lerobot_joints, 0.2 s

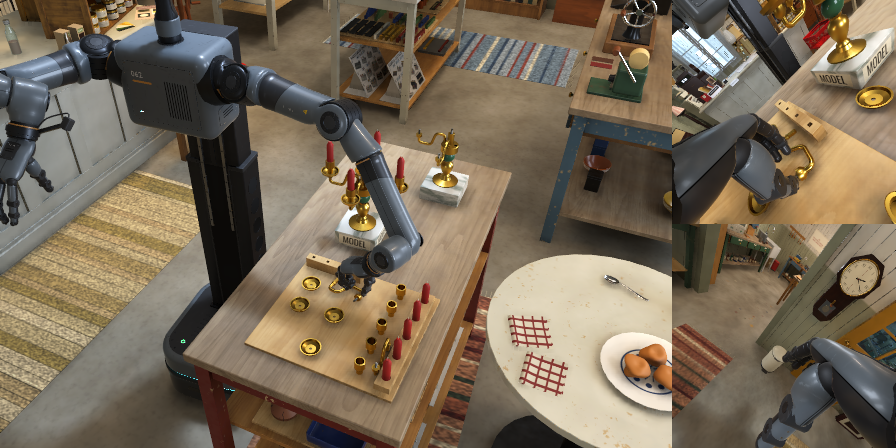R joints 79 44 -46 90 -124 92 -128, 606 -26 425, 0 0 -100, 100 0 0, 96, tips 17 -13 122, 29 106 123, 6 107 125, -18 107 121. L joints 33 90 -104 54 -19 79 9, 256 602 61, -1 -2 -100, 31 95 -2, 31, tips 17 -23 124, 26 -71 125, 6 -71 125, -13 -40 66. Torso joints 793. Base. Camera 1340 952 1205, -73 -27 -63, -35 94 0
{"right_j1.pos": 78.6, "right_j2.pos": 44.3, "right_j3.pos": -46.1, "right_j4.pos": 89.6, "right_j5.pos": -123.5, "right_j6.pos": 92.1, "right_j7.pos": -127.7, "right_grip.pos": 100, "right_thumb_x.pos": 16.9, "right_thumb_y.pos": -12.7, "right_thumb_z.pos": 121.9, "right_index_x.pos": 29.1, "right_index_y.pos": 106.0, "right_index_z.pos": 123.5, "right_middle_x.pos": 5.6, "right_middle_y.pos": 107.0, "right_middle_z.pos": 124.6, "right_ring_x.pos": -18.0, "right_ring_y.pos": 106.8, "right_ring_z.pos": 121.1, "left_j1.pos": 32.6, "left_j2.pos": 90.0, "left_j3.pos": -103.5, "left_j4.pos": 54.3, "left_j5.pos": -18.9, "left_j6.pos": 79.4, "left_j7.pos": 8.5, "left_grip.pos": 32, "left_thumb_x.pos": 16.9, "left_thumb_y.pos": -23.1, "left_thumb_z.pos": 123.7, "left_index_x.pos": 25.7, "left_index_y.pos": -70.7, "left_index_z.pos": 124.5, "left_middle_x.pos": 5.6, "left_middle_y.pos": -70.6, "left_middle_z.pos": 124.7, "left_ring_x.pos": -13.1, "left_ring_y.pos": -40.1, "left_ring_z.pos": 66.4, "t1.pos": 793.0, "forward.pos": 0.0, "left.pos": 0.0, "turn_left.pos": 0.0}

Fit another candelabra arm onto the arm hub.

{"right_j1.pos": 78.6, "right_j2.pos": 44.3, "right_j3.pos": -46.1, "right_j4.pos": 89.6, "right_j5.pos": -123.5, "right_j6.pos": 92.2, "right_j7.pos": -127.7, "right_grip.pos": 100, "right_thumb_x.pos": 16.8, "right_thumb_y.pos": -12.7, "right_thumb_z.pos": 121.9, "right_index_x.pos": 29.1, "right_index_y.pos": 105.9, "right_index_z.pos": 123.5, "right_middle_x.pos": 5.6, "right_middle_y.pos": 107.0, "right_middle_z.pos": 124.6, "right_ring_x.pos": -18.0, "right_ring_y.pos": 106.8, "right_ring_z.pos": 121.1, "left_j1.pos": 31.6, "left_j2.pos": 88.5, "left_j3.pos": -103.6, "left_j4.pos": 52.3, "left_j5.pos": -18.1, "left_j6.pos": 79.7, "left_j7.pos": 7.6, "left_grip.pos": 32, "left_thumb_x.pos": 17.0, "left_thumb_y.pos": -22.9, "left_thumb_z.pos": 123.6, "left_index_x.pos": 25.5, "left_index_y.pos": -69.9, "left_index_z.pos": 124.9, "left_middle_x.pos": 5.6, "left_middle_y.pos": -70.8, "left_middle_z.pos": 124.8, "left_ring_x.pos": -13.6, "left_ring_y.pos": -40.0, "left_ring_z.pos": 66.5, "t1.pos": 793.0, "forward.pos": -0.1, "left.pos": 0.0, "turn_left.pos": 0.0}
